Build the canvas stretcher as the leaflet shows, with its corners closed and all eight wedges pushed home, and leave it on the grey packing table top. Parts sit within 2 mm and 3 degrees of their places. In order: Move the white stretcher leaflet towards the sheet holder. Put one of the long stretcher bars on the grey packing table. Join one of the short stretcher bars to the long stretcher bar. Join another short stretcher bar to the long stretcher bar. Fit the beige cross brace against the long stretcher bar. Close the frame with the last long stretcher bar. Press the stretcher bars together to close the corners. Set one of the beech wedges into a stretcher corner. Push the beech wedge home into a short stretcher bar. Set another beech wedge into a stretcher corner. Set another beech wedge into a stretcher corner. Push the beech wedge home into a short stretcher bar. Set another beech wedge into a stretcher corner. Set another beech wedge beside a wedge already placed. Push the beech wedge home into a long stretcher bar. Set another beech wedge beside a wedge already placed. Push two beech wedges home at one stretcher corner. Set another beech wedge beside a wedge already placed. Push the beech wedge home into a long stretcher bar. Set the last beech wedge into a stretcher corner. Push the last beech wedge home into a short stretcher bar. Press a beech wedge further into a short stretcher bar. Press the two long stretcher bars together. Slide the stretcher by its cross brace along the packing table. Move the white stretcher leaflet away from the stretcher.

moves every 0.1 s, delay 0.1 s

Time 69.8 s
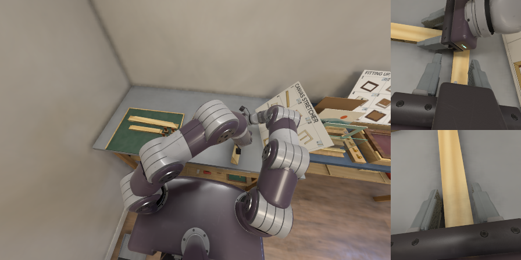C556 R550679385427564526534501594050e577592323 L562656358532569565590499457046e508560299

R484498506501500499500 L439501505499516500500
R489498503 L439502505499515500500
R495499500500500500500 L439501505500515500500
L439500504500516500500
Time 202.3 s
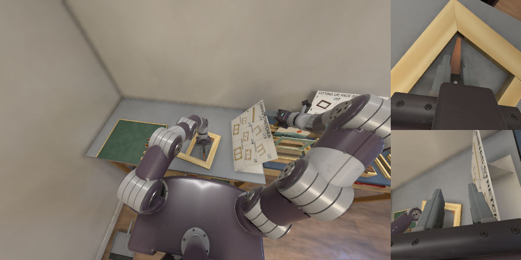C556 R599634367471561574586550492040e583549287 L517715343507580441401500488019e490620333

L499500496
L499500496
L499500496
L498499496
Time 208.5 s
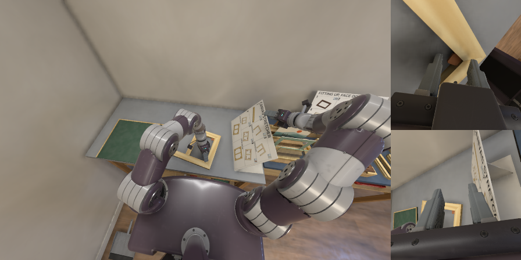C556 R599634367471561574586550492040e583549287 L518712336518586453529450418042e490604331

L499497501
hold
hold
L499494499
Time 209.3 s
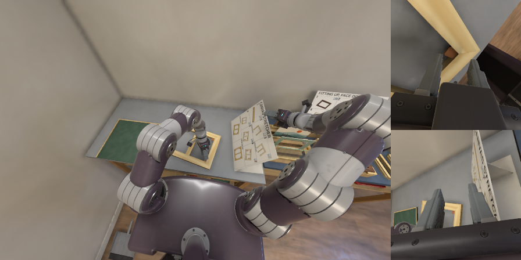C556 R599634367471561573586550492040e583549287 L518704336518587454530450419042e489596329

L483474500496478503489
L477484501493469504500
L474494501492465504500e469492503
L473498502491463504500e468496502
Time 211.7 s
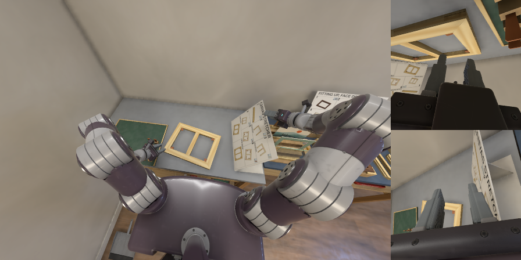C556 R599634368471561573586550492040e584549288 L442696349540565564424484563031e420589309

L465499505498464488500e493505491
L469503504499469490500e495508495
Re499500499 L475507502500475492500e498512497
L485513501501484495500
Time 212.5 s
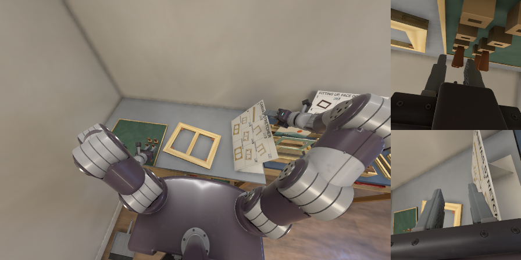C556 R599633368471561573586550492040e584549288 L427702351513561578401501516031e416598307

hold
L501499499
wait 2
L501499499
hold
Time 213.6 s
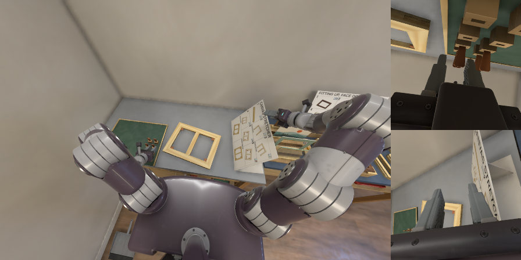C556 R599633368471561573586550492040e584549288 L426702351513561578401501516031e417598307

L495504506
L498506508
L500506507
L501504505
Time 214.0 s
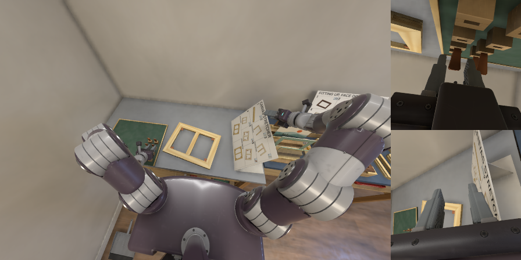C556 R599633368471561573586550492040e584549288 L425704355512561579401500515031e417601309

L501502502
hold
hold
L500499499500500500469
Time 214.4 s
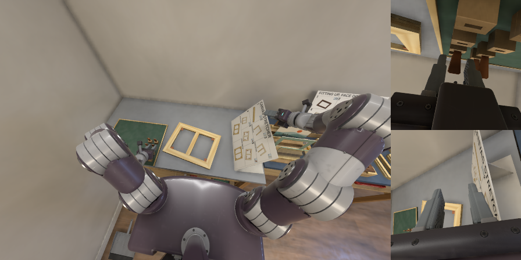C556 R599633368471561574586550492040e583549288 L426705355512561579401500515031e417601310

L500499499
hold
hold
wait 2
L500493499
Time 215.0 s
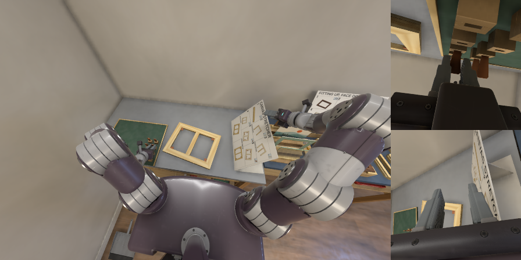C556 R599633368471561573586550492040e584549288 L426705355512561579401500515019e418601310

L500487499
L500482499
L500477499
L500470498500500501500
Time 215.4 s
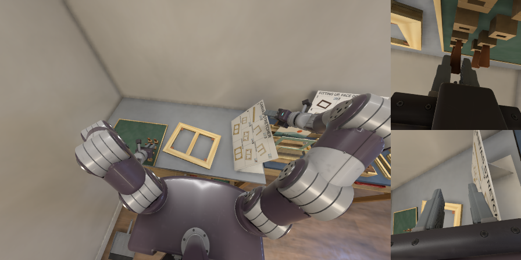C556 R599633368471561573586550492040e584549288 L426698355511561578401500514019e418594309

Re500499500 L502467498500499503500e508467498
Re499499500 L507474494499497515500e525472504
L512485490497496529500
L515494487492495536500
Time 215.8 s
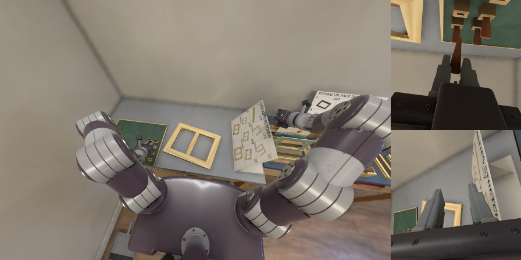C556 R599634368471561574586550492040e584550288 L429688353495563577403478511019e430583310

L515499486487494538500
L515500487481494536500
L516500489476495533500
L519499493472495528500
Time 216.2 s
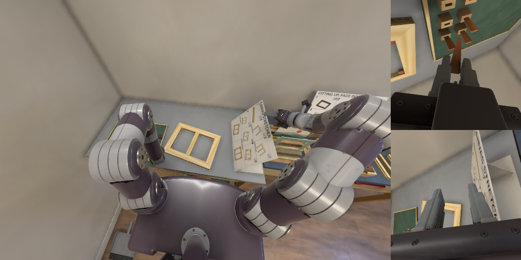C556 R599634368471561574586550492040e583549288 L435688349455568558425436517019e461580318

L522499498468495524500
L526500503464496518500
L529501509462497512500
L532502516461498504500
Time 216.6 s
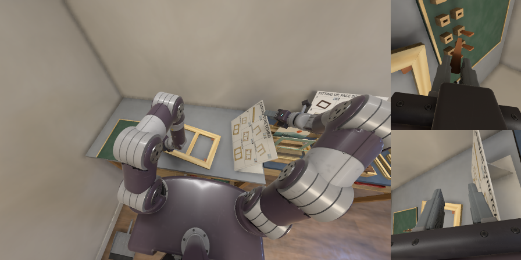C556 R599634368471561574586550492040e583549288 L446687350433572519443433548019e481578328

L534502521461498498500
L537502526462499491500
L538505530464499485500
L534518528471500482500
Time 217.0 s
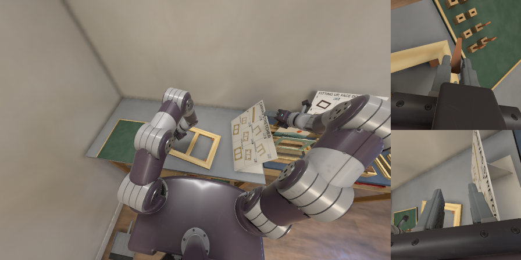C556 R599634367471561574586550492040e583549287 L462688361440577476438475574019e483587339

L526533523480500483500
L514542513489501490500
L504543504
L500536499
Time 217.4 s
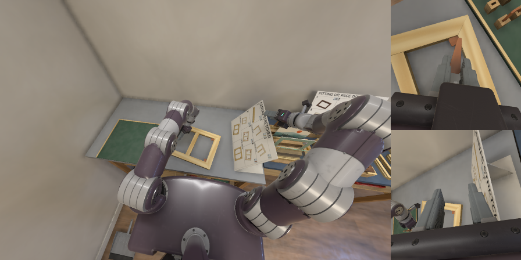C556 R599634367471561574586550492040e583549287 L470704367452578461436500577019e482610344

L499526498501500499500
L499514499
hold
hold
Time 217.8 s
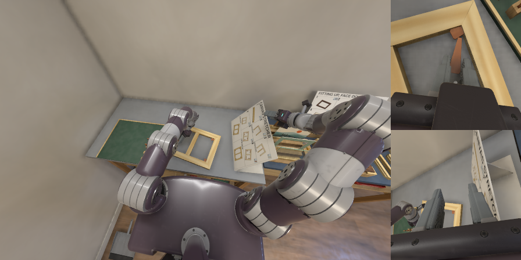C556 R599634367471561574586550492040e583549287 L470711368452579461436499577019e482617344

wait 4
L499499498
hold
L499499499
hold
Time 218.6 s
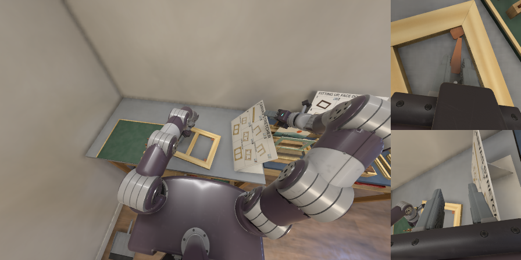C556 R599634367471561574586550492040e583549287 L470711368452579461436499577019e482617344

hold
L500503499
L501507499501500500500
L502510499501500499500
L501511498
L497509495501500499500
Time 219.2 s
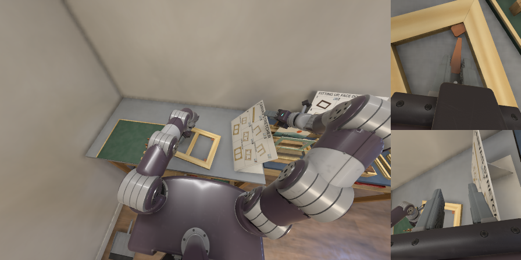C556 R599634367471561573586550492040e583549287 L470715368453579462436499577019e482621343

L493505493
L491501492
L491499491
L492499493
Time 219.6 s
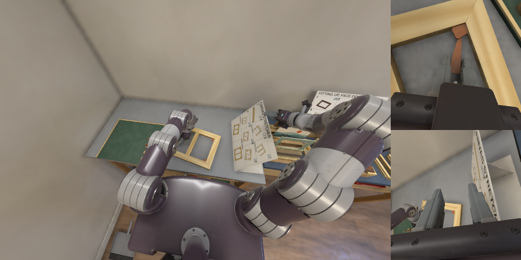C556 R599634367471561574586550492040e583549287 L468717365453580462436499577019e481618344

L493499494
L495499496
L497499497
L497499497
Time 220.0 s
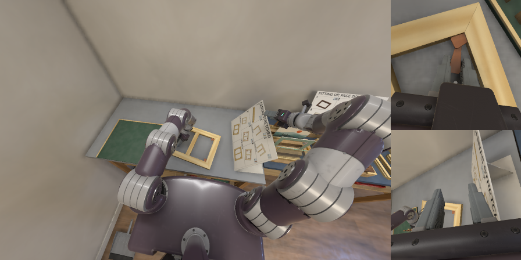C556 R599634367471561573586550492040e583549287 L466717363453580462436499577019e480616344

L497499496
L497499496
L497499496
L497499495
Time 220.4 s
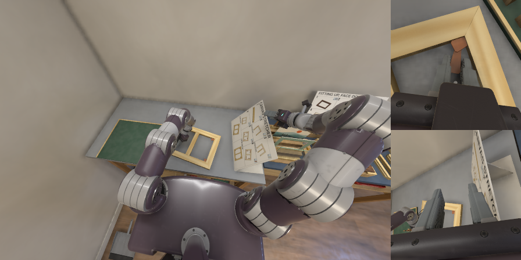C556 R599634367471561574586550492040e583549287 L465717362453580462436499577019e480615344

L496499495
L497499496
L498499496
hold
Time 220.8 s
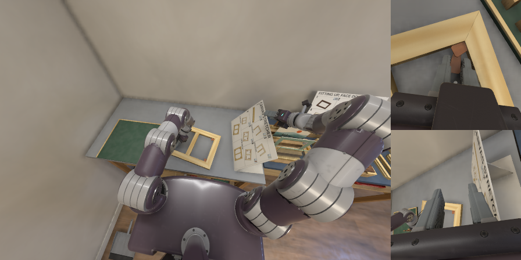C556 R599634367471561574586550492040e583549287 L464717360453580462436499577019e480614344

hold
L499500499
hold
L499499499500500500510
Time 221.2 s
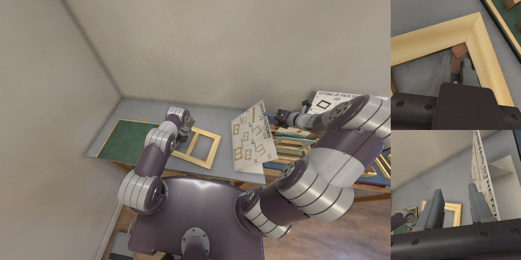C556 R599634367471561573586550492040e583549287 L463717360453580462436499577019e479614344

L499499499500500500503
hold
L499496499
L500492500
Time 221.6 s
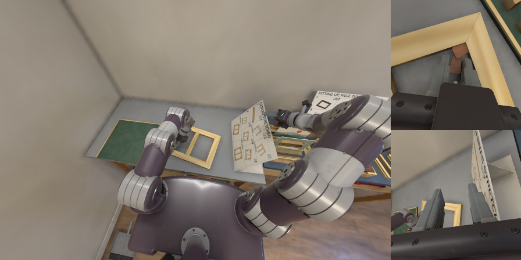C556 R599634367471561573586550492040e583549287 L463717360453580462436499577022e479613344

L501489501
L502488501499501499500
L500491499496510496500
L499496499492520492500
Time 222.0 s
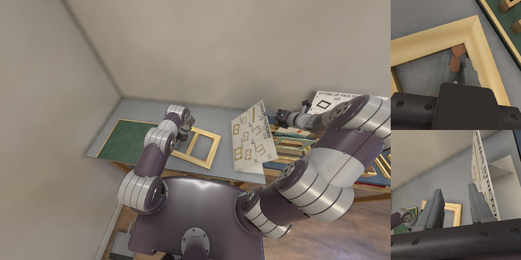C556 R599634367471561574586550492040e583549287 L464712361453580462438501579022e480609344

L499499499489527489500
L498500499488532488520
L498500499487534487500
L499500498487534487500
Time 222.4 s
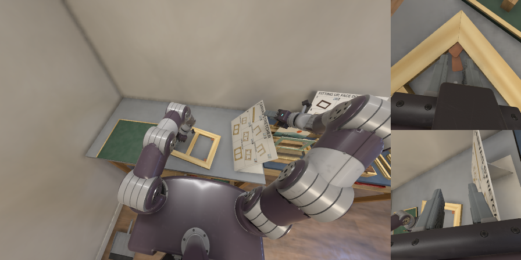C556 R599634367471561573586550492040e583549287 L464712360452582470478522595042e481605343

L499500498487534487500
L500500498487534487500
L500500498486534487500
L500499498486533487500
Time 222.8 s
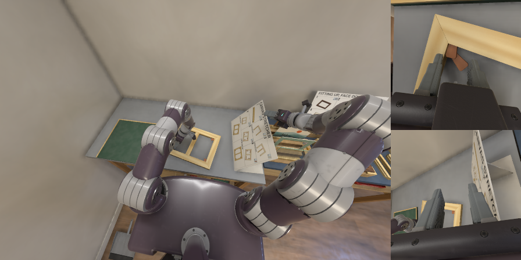C556 R599634367471561573586550492040e583549287 L464713360454586478533539586042e481601343

L499499498488531488500
L499500498489529488500
L500500498490524490500
L500500499493518493500
